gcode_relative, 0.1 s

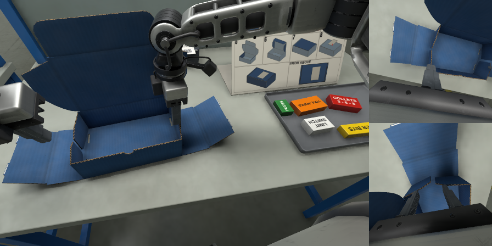R 446 -101 83, 2 0 -100, -100 5 -2, 58. L 394 172 153, 25 -11 -96, -7 -99 9, 0. Base. Head -18 50. Camera 113 -24 437, 61 -20 -76, -31 -95 0

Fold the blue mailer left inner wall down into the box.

T1 G91 G1 X0.0 Y0.0 Z0.0 A0.0 B0.0 C0.0 S57.6
T2 G91 G1 X3.4 Y25.6 Z-1.2 A-0.2 B2.5 C0.3 S0.5
